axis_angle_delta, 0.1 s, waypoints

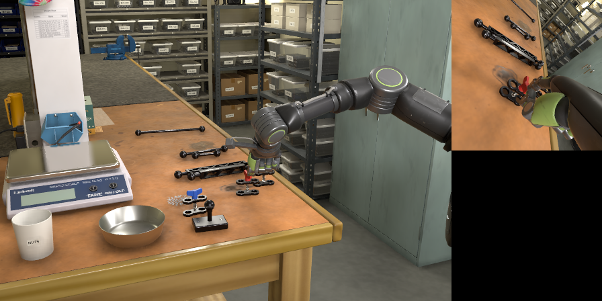R 573 -99 68, 3 -2 -100, 41 -91 3, 0, tips 33 71 88, 30 105 106, 6 47 62, -12 44 57, -26 42 54. Camera 160 963 535, 41 -86 -32, -90 -43 -1

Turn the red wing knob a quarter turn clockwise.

position: 0.7 0.8 -0.8; rotation: 0.21 0.39 -0.90 4.0; thumb: 0.0 0.0 0.0; index: 0.1 -0.9 0.3; middle: 0.0 0.0 0.0; ring: 0.0 0.0 0.1; little: 0.0 0.0 0.0
